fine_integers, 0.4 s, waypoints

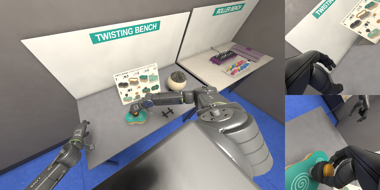R 443 -172 127, 27 -10 -96, 22 98 -4, 26, tips 12 18 104, 20 57 106, 5 57 105, -8 36 47, -18 35 43. L 469 150 191, 43 -7 -90, -84 32 -43, 41, tips 12 -12 104, 20 -66 106, 5 -67 105, -8 -34 55, -18 -33 50. Base. Head -31 52. Camera 117 -39 789, 52 -32 -79, -52 -85 0
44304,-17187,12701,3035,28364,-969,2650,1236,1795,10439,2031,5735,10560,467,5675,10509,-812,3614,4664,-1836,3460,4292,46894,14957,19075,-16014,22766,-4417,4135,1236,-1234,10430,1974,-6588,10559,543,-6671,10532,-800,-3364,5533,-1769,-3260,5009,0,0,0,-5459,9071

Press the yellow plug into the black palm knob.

44276,-17195,13114,2968,28385,-1009,1194,1332,3190,10130,1900,5000,10372,533,5131,10298,-821,3543,4692,-1778,3381,4317,46900,14911,19155,-16011,22762,-4423,4154,1232,-1232,10426,1972,-6605,10560,491,-6685,10516,-810,-3384,5448,-1724,-3268,4947,2,4,3,-5449,9070
